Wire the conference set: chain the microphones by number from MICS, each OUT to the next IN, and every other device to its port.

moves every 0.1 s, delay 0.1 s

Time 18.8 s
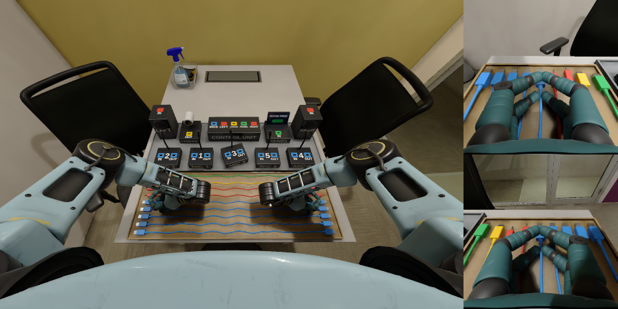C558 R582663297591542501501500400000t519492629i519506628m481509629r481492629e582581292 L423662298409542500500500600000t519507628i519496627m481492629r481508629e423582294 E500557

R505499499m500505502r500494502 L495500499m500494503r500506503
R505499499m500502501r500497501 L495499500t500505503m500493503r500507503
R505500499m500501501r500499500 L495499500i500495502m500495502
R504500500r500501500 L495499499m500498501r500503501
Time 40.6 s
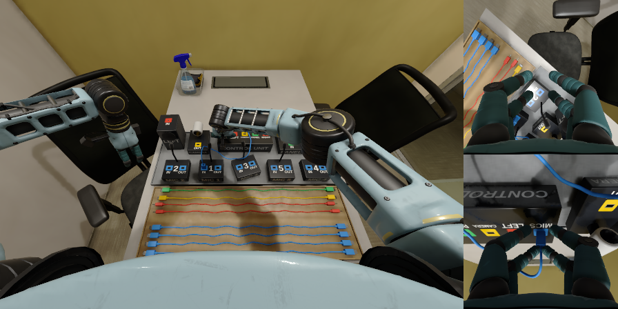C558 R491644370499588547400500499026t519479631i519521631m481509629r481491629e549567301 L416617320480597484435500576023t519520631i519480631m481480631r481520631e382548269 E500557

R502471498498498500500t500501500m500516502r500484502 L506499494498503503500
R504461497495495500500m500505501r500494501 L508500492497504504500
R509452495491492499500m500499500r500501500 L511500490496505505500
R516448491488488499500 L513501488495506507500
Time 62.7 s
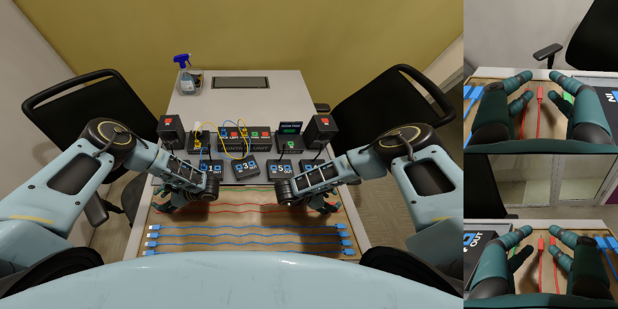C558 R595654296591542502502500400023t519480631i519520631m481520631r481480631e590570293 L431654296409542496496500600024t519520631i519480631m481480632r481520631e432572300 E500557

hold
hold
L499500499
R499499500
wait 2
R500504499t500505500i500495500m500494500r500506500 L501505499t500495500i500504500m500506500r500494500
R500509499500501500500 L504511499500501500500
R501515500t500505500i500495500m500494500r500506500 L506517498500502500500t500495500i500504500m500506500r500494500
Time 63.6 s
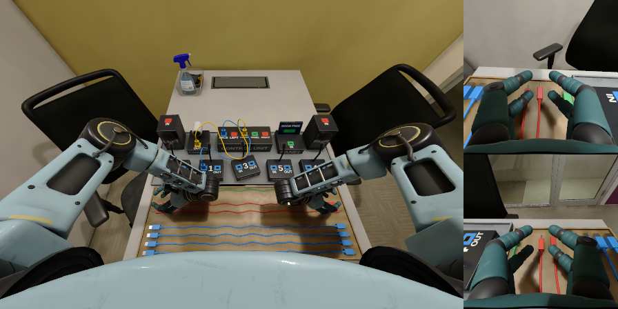C558 R594654296591542502502500400021t519481631i519519631m481519631r481481631e590570293 L431654296410542496495500600022t519519631i519481631m481481632r481519631e432573300 E500557

R501518500500502501500t500504499i500493498m500493498r500507498 L507520498t500496500i500504500r500496500
R501517500t500518492i500472486m500472486r500527486 L504518499500502500500t500496499i500506499m500507498r500493498
R501514499t500507498i500489496m500488496r500511496 L501515499t500485493i500523489m500525488r500476488
R501510499t500515492i500478487m500477486r500523486 L498510499t500499500i500502500m500500499r500501500
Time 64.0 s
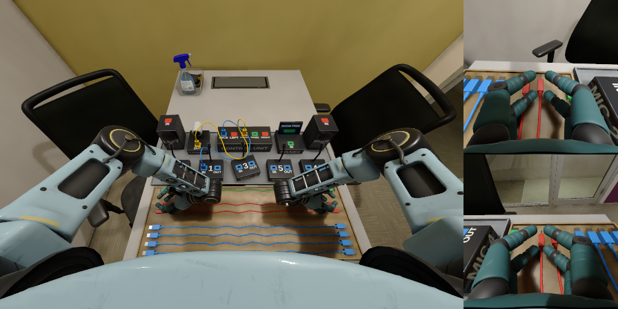C558 R595659296591542500500500400000t519491629i519507628m481507629r481493629e588573293 L433660296409542497497500600010t519513631i519486631m481487631r481512631e435577298 E500557

R502508499t500495503i500508504m500507503r500493503e500508497 L496507498t500504502i500496502m500494502r500506502
R502505499t500494503i500509504m500508503e504507495 L494504499m500493502e500499501
R503503499m500509503e506506494 L494502499m500494502
Rm500507502 Lm500498501
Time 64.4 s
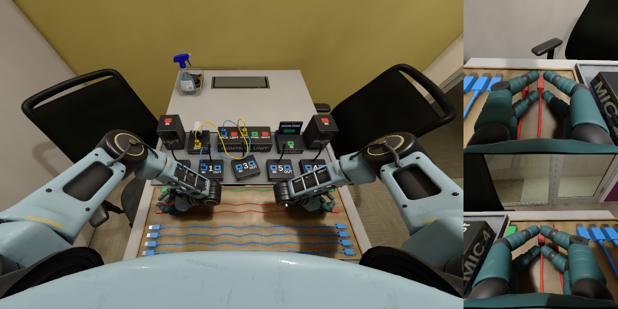C558 R595662296591542500500500400002t519490630i519508630m481508630r481491630e588576292 L432663296409542498498500600006t519512631i519489630m481489630r481511630e436579298 E500557

Rt500499500m500503501
Rt500501500m500499500
Rt500501500
hold
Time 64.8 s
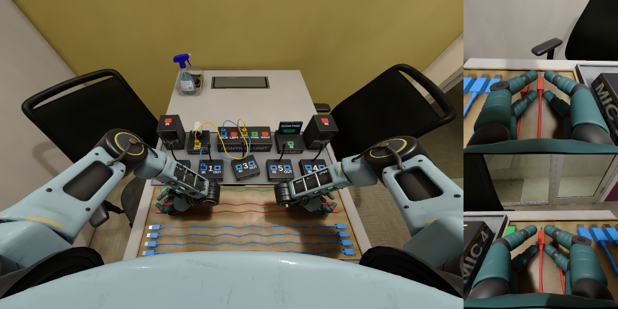C558 R596663296590543500500500400009t519488631i519513631m481513631r481488631e589577291 L432663296409542498498500600008t519512631i519488631m481487631r481512631e436578298 E500557

Lm500501500
Rt500504498i500494498m500494498r500505498 Lt500496499i500505499m500506498r500495499
Rt500512495i500482492m500482492r500517492 Lt500486494i500521490m500522489r500479490
Rt500505498i500491497m500492497r500508497 Lt500475485i500535476m500536475r500464476
Rt500511495i500483491m500480490r500519490 Lt500497499i500506498m500509497r500492497
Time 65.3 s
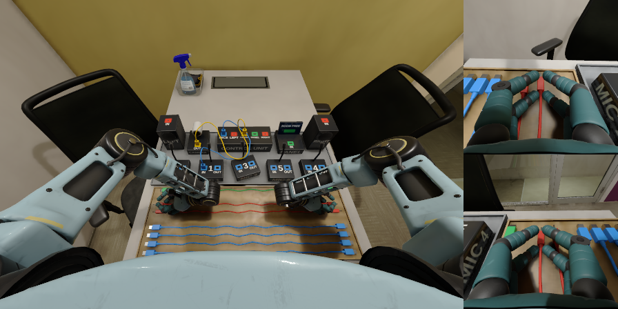C558 R596663296590543500500500400000t519493629i519507629m481509630r481491630e589577291 L432663296409542498498500600000t519508629i519494629m481491630r481509630e436578298 E500557

Rt500496502i500505502m500502501r500499502 Lt500504502i500494503m500498501r500503501
Rm500503501r500498502 Lt500504503m500498502r500503502
Rm500503501 Lm500498501
Rm500502501r500499501
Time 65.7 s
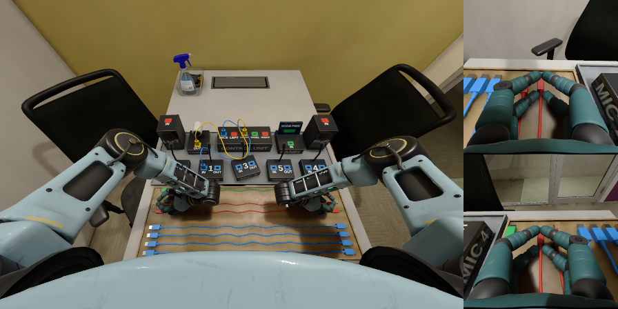C558 R596663296590543500500500400001t519491630i519508630m481510631r481490631e589577291 L432663296409542498498500600001t519509630i519492630m481490631r481510631e436578298 E500557

Rm500500501
Rm500499500r500501499 Lr500499500
Rr500501499 Lt500509499i500491500m500508496r500492496
Lt500511500i500489501m500515492r500481490
Li500490500m500517490r500476487
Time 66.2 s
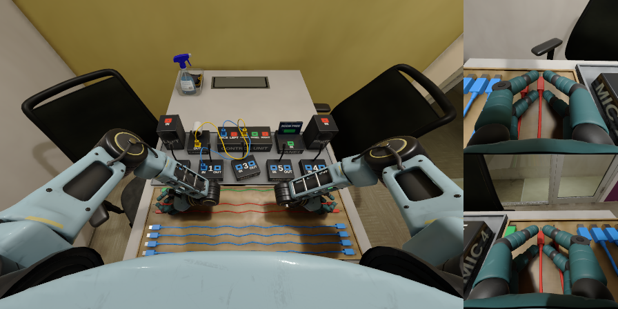C558 R596663296590543500500500400004t519490631i519510631m481511631r481489631e589577291 L432663296409542498498500600007t519512631i519489631m481490631r481510631e436578298 E500557

Lm500523487r500476486
Lm500524486r500476486
hold
hold
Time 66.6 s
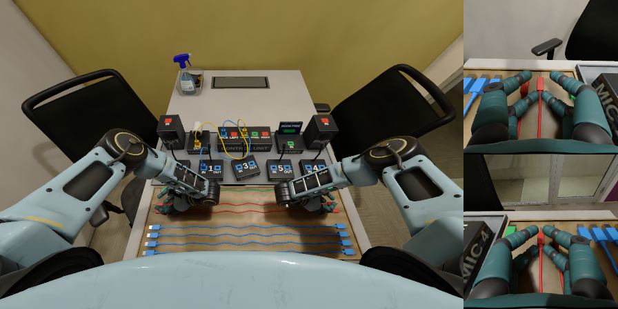C558 R596663296590543500500500400004t519490631i519510631m481511631r481489631e589577291 L432663296409542498498500600026t519521631i519479631m481491630r481508630e436578298 E500557

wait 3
Rt500489500i500511500m500486491r500515491
hold
Rm500482489r500519489
Rm500476486r500523486
Rr500523486
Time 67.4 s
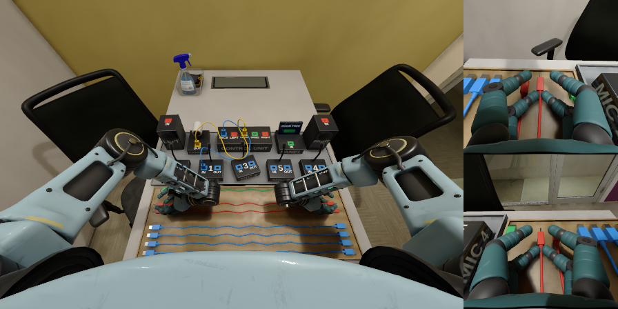C558 R596663296590543500500500400024t519480631i519520631m481509629r481492629e589577291 L432663296409542498498500600026t519521631i519479631m481491630r481508630e436578298 E500557

Rm500477486
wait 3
R499493500500502501500 L499495499
R498485500500503503500 L499490499500499499500
R496473501501506506500 L499482500500497497500
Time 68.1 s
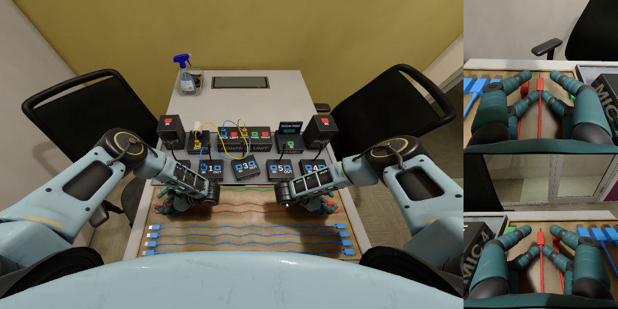C558 R596662296590543499499500400026t519479631i519521631m481509629r481492629e590576291 L431662296409542498498500600026t519521631i519479631m481491630r481508630e436578298 E500557

R494462502501510509500 L500474500500495495500
R491449504502514513500 L501464501501492492500
R488440506502517516500 L501457501502489490500
R483435509503519518500 L501450503502486487500
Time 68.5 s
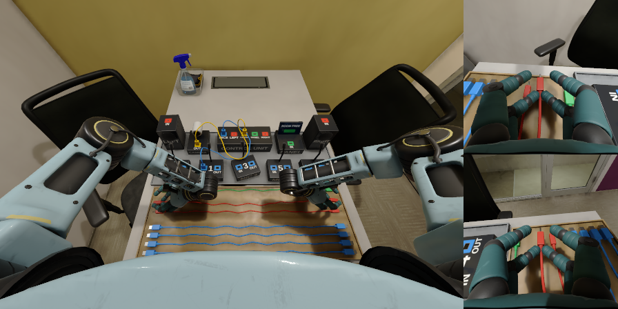C558 R594650297584553490488501401026t519479631i519521631m481509629r481492629e597567290 L432654296413548493492500600026t519521631i519479631m481491630r481508630e430572300 E500557

R479435512504520519500 L501447505503483484500
R474437516506521519500 L502445509504481482500
R471440520506521519500 L502445512505479481500e453456484
R466445525508521519500e506482494 L501446516507479481500e456460479
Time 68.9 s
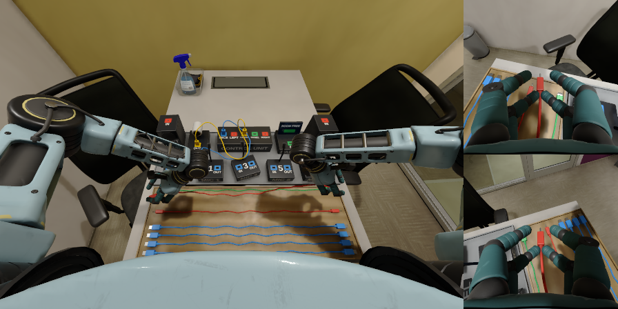C558 R586629301567571477466501406026t519479631i519521631m481509629r481492629e608554283 L433637298426564480473499596026t519521631i519479631m481491630r481508630e416557299 E500557

R463449529509522519500e500480500 L500448520508479481500e460465476
R460455532510522518500e493482506 L499452524509479482500
R457459535511522517500 L498454528509479482500
R454466537512521517500 L497459533510479483500
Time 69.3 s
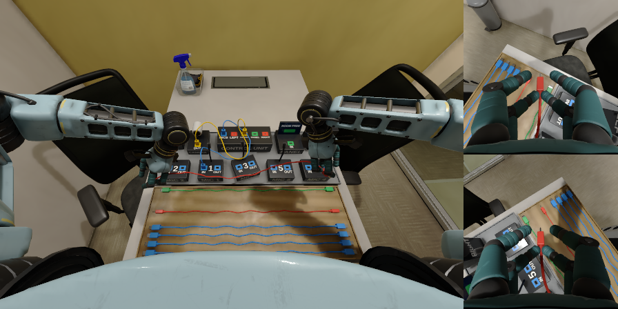C558 R574613311544585471444501417026t519479631i519521631m481509629r481492629e609547282 L434620304447580471451499587026t519521631i519479631m481491630r481508630e401545292 E500557

R452471539513521516500 L496462537512479483500
R451477540514521516500 L495468541513478484500
R450482541515521515500 L494472543514479485500e488492487
R449486542516520514500 L493477546515479486500e492494491
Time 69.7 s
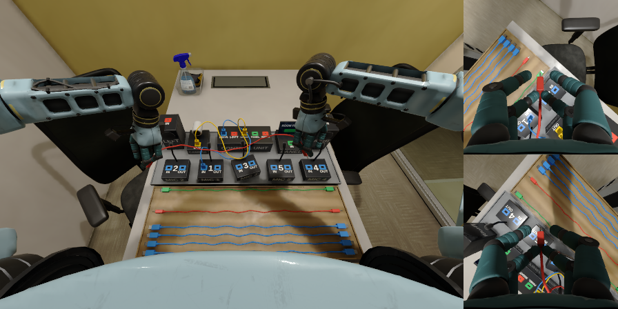C558 R558604324521595477426500433026t519479631i519521631m481509629r481492629e605543286 L433608317471592472431500573026t519521631i519479631m481491630r481508630e393540284 E500557

R449490543517520513500 L493481547516479487500e494495493
R448494543517520512500 L492485549517479488500
R448497543518520511500 L492489550518479489500
R448500543519521509500 L492492551519479490500
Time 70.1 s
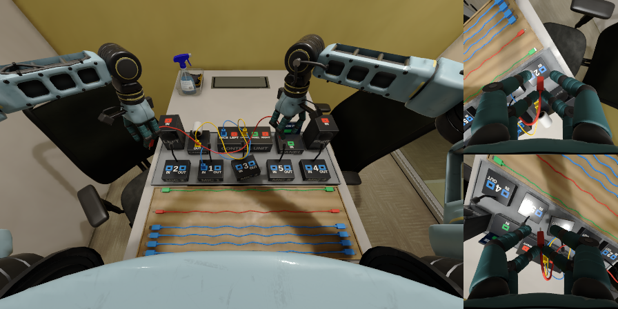C558 R541601339504600491413499451026t519479631i519521631m481509629r481492629e598542292 L431603333490598484416500554026t519521631i519479631m481491630r481508630e391539281 E500557

R447502543519520508500 L492496551519479491500
R447505542520520507500 L493499551520479493500
R447509540520520507500 L494503551520479494500e505504506
R449516538520519506500 L496507549521480495500e506503507
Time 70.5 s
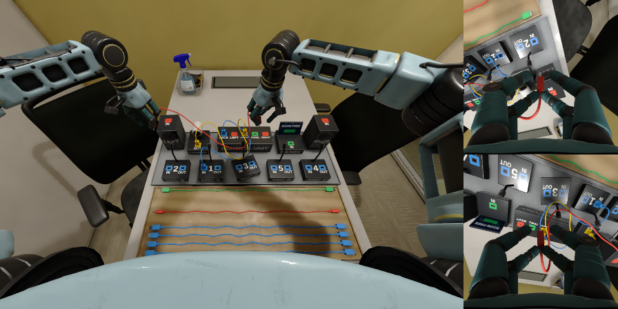C558 R524602353496599512404499472026t519479631i519521631m481509629r481492629e587543298 L429602351502600504406500533026t519521631i519479631m481491630r481508630e391540281 E500557

R452523535520519505500 L499512546521480496500
R459534529519517503500 L501517540520481497500
R466543523517515502500 L502521533518482498500
R476551514513511501500 L503522525516485499500
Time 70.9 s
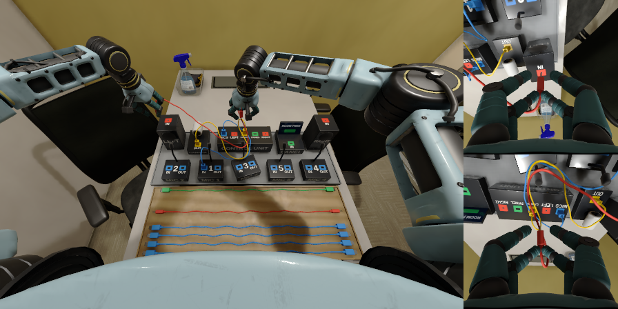C558 R508610365497595532400499493026t519479631i519521631m481509629r481492629e574546302 L428606366503597526401500511026t519521631i519479631m481491630r481508630e393542283 E500557

R485554507510508501500 L503521518513488499500
R493550501 L503518510510492500500
R498542499 L503514505507495500500
R500531498 L502509502504497500500
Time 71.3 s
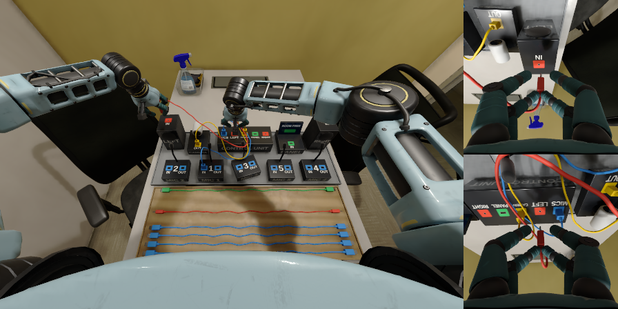C558 R503626369499591542400498502026t519479631i519521631m481509629r481492629e565554304 L429613373499592539400500498026t519521631i519479631m481491630r481508630e394545285 E500557

R501519499 L502505502
R501510500 L501502501
R501505500
L501500499
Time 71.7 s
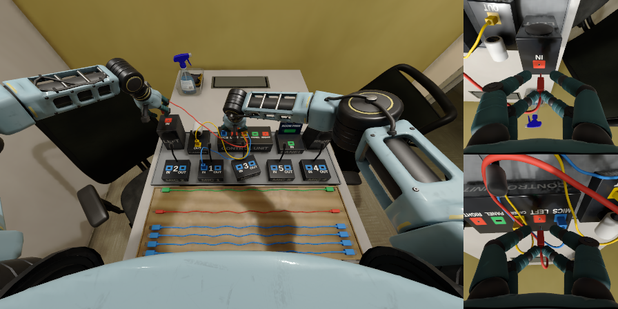C558 R503632369499591543400498502026t519479631i519521631m481509629r481492629e564558303 L429615374499591541400500496026t519521631i519479631m481491630r481508630e394546285 E500557

R501501500
hold
hold
L501499499
hold
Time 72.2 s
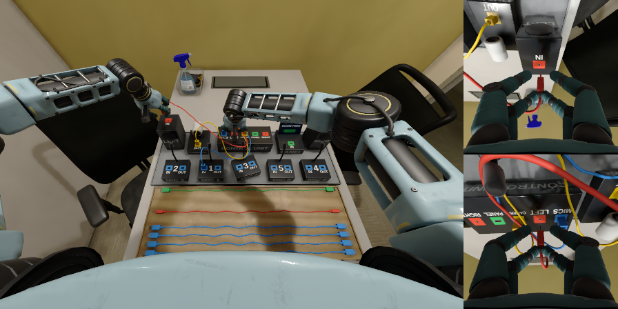C558 R503633369499590543400498502026t519479631i519521631m481509629r481492629e563559303 L429615374499591541400500496026t519521631i519479631m481491630r481508630e394546285 E500557

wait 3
R503499498 L502498498
hold
hold
L502499499
hold
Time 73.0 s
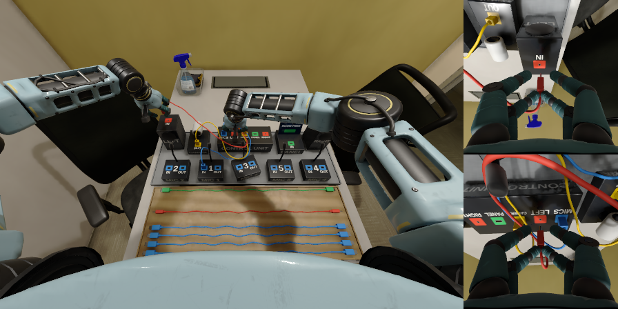C558 R503633369499590543400498502026t519479631i519521631m481509629r481492629e564559303 L429614374499591541400500496026t519521631i519479631m481491630r481508630e394546285 E500557

hold
hold
hold
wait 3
R501499499504500500500
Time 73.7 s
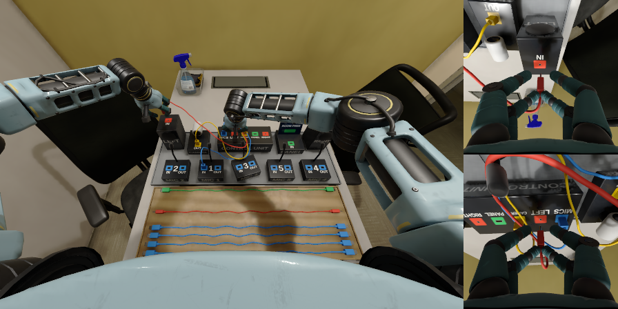C558 R503633369499590543400498502026t519479631i519521631m481509629r481492629e564559303 L429615374499591541400500496026t519521631i519479631m481491630r481508630e394546285 E500557

R501499498507500501500
R500500497510500501500
R500501497511500501500e508510498
R501502497509500501500e508515497
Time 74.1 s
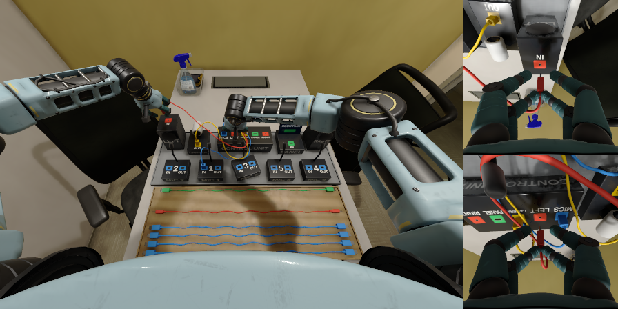C558 R503633369498587549400497502026t519479631i519521631m481509629r481492629e565558303 L429615374499591541400500496026t519521631i519479631m481491630r481508630e394546285 E500557

R501502498506500501500
hold
hold
hold
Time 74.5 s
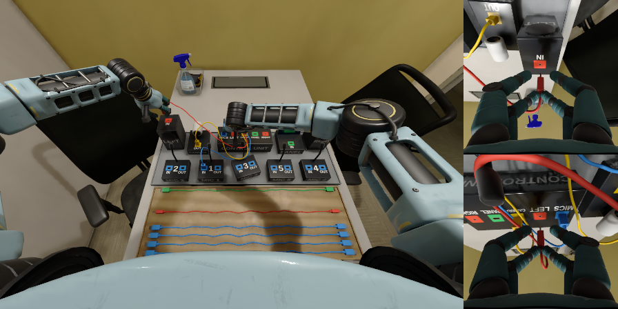C558 R503634369498583555400496502026t519479631i519521631m481509629r481492629e567562302 L429615374499591541400500496026t519521631i519479631m481491630r481508630e394546285 E500557

hold
R501505495e499510499 L501505494505500500500
R501510493500500499500e500515497 L503511489509500500500
R501513493 L503514489509500500500
R501512495 L502513493
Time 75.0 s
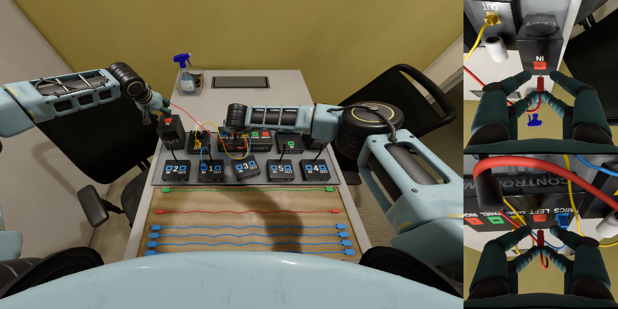C558 R503635368498583555400497501026t519479631i519521631m481509629r481492629e568564302 L429616373498589545400500496026t519521631i519479631m481491630r481508630e393546284 E500557

R500510499 L502510497
R501508501 L502508501
R501507503 L501506503
R501505504 L501505504
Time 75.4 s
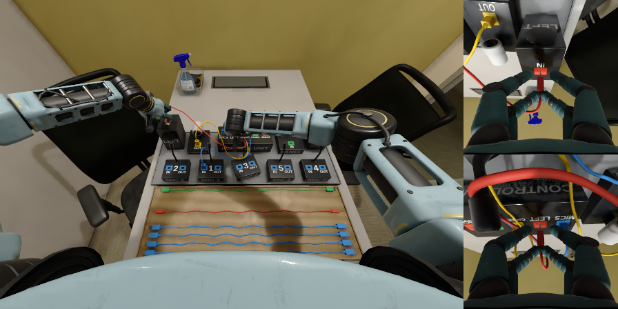C558 R503639368499584555400497502026t519479631i519521631m481509629r481492629e567567302 L430620372499587549400501496026t519521631i519479631m481491630r481508630e392548283 E500557

R501505505 L501504504
R501504505 L501504504
R501504503 L501504502
R501504500 L501504499
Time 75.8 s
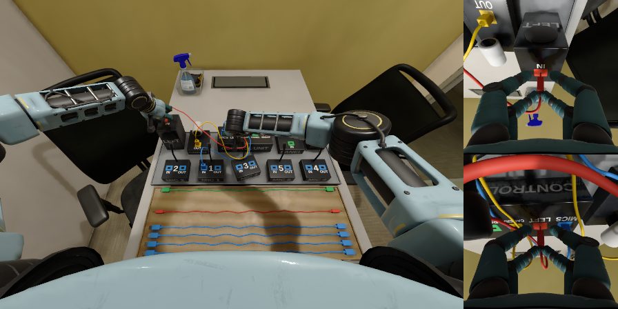C558 R503641369499583555400497502026t519479631i519521631m481509629r481492629e566568301 L430622373499587549400501496026t519521631i519479631m481491630r481508630e393549284 E500557

R501503498
R501503498 L500503498
hold
hold
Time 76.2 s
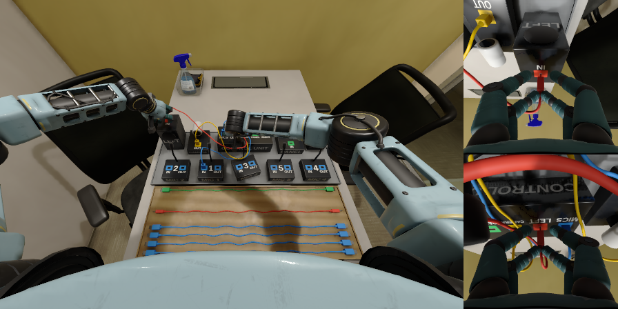C558 R503642370499583555400497502026t519479631i519521631m481509629r481492629e565569302 L430623374499587549400501496026t519521631i519479631m481491630r481508630e393549285 E500557

L501501500500500500500
L501501499
L501501499
hold
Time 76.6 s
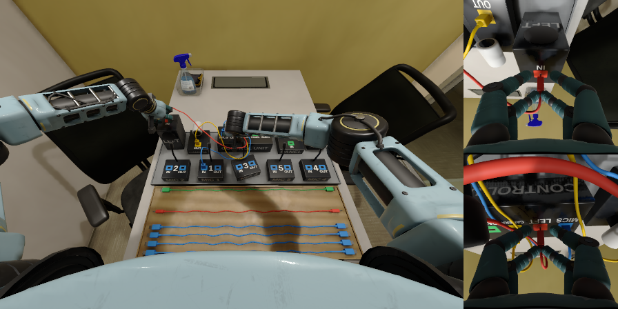C558 R503642370499583555400497501026t519479631i519521631m481509629r481492629e565569302 L430623374499587550400501496026t519521631i519479631m481491630r481508630e393550285 E500557

R501503499 L501503499
R501506499 L501505499
R501509499 L501508499e503501504
R501511500 L501510500e504501504
R501511500 L500511500
